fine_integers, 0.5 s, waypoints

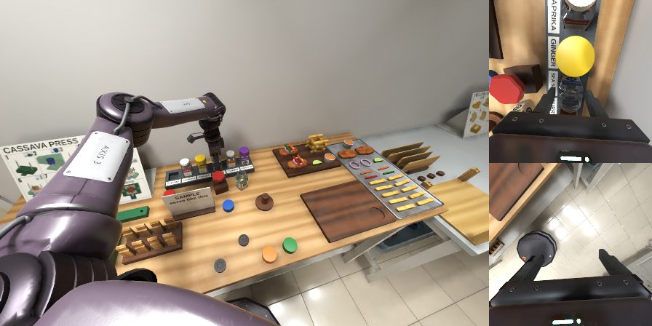R 363 -506 268, 0 0 -100, 0 -100 0, 110. L 618 351 82, 0 0 -100, 81 58 0, 58. Base. Head 20 44. Camera 133 27 619, 67 25 -70, 34 -94 0
36261,-50637,26846,-31397,8,46,11000,61776,35087,8153,-14340,-27919,6,5801,0,0,0,3517,7752

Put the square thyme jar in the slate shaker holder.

36186,-50630,26871,-31390,6,42,11000,60073,29784,15547,-12257,-28943,-22,5801,-9,16,-2,3513,7752
